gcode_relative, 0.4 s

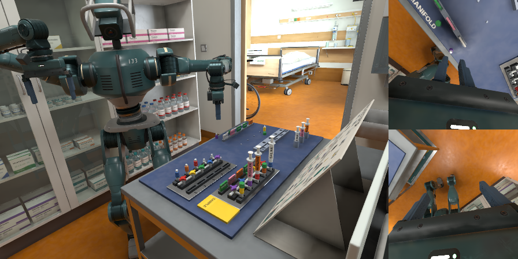R 361 -208 312, 0 0 -100, 0 -100 0, 110. L 258 402 127, 0 1 -100, 96 -27 -1, 24. Base. Camera 1207 87 465, -91 19 -37, 23 97 -7

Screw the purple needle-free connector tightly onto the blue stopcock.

T2 G91 G1 X-6.5 Y-4.9 Z-29.9 A0.0 B0.0 C40.0 S24.0
